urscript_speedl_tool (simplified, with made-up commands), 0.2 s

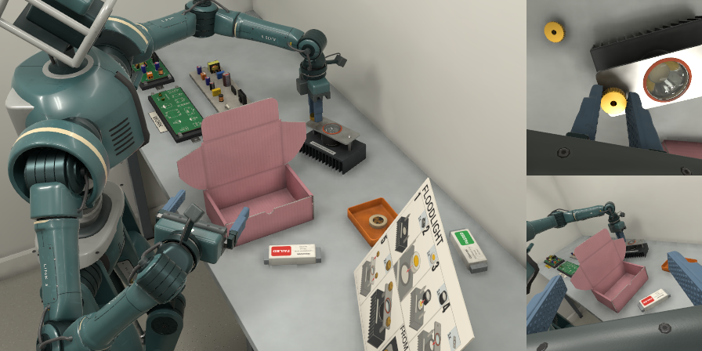R -148 874 1043, 31 12 94, 94 12 -33, 110. L 64 1158 1745, 2 100 -1, 30 -2 -95, 26. Base. Camera 1267, -4 61 79, 100 7 0

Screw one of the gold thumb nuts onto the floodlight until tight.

right: speedl(in_tool([0.000, 0.000, 0.000, 0.00, 0.00, 0.00]), a=5)
right: rq_move(0)
left: speedl(in_tool([-0.002, -0.001, 0.002, -0.01, -0.01, 1.94]), a=5)
left: rq_move(254)
set_base([0.000, 0.000, 0.00])
